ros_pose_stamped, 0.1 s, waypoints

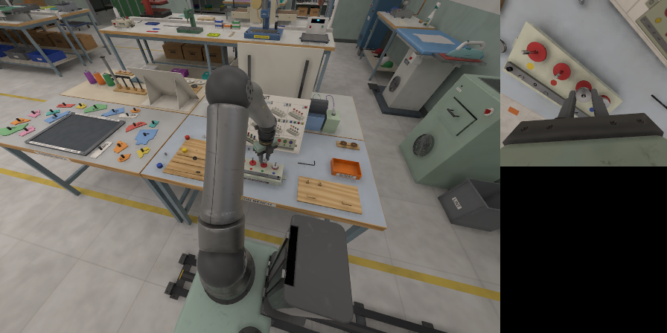R 29 -516 86, 0 0 -100, -70 -71 0, 29. Base. Camera -48 75 736, 16 -62 -77, -97 -25 0
pose: {position: {x: 0.0290, y: -0.5161, z: 0.0861}, orientation: {x: 0.925, y: -0.381, z: 0.000, w: 0.001}}
gripper: {position: 0.0286}
base: {forward: 0.0000, left: 0.0000, turn_left: 0.000}

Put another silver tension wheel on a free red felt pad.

pose: {position: {x: 0.0287, y: -0.5161, z: 0.0783}, orientation: {x: 0.926, y: -0.378, z: 0.001, w: 0.002}}
gripper: {position: 0.0219}
